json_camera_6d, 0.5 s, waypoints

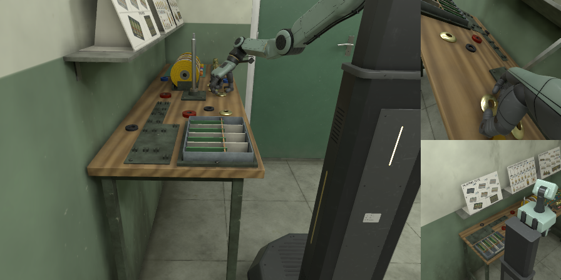R 56 -236 1447, -4 91 42, -87 18 -47, 28, tips 22 24 129, 22 89 130, 8 52 89, -14 48 79. Base. Camera 407, 2 -90 -43
{"arm": {"position": [0.056, -0.236, 1.447], "rotation": [0.500, 0.378, -0.779, -0.865, 0.181, -0.468], "gripper": 0.028, "thumb": [0.022, 0.024, 0.129], "index": [0.022, 0.089, 0.130], "middle": [0.008, 0.052, 0.089], "ring": [-0.014, 0.048, 0.079]}, "base": [0.000, 0.000, 0.000]}

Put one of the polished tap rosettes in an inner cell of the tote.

{"arm": {"position": [0.056, -0.233, 1.449], "rotation": [0.500, 0.380, -0.778, -0.865, 0.181, -0.468], "gripper": 0.026, "thumb": [0.022, 0.026, 0.129], "index": [0.022, 0.087, 0.131], "middle": [0.008, 0.053, 0.089], "ring": [-0.014, 0.048, 0.080]}, "base": [0.000, 0.000, 0.000]}
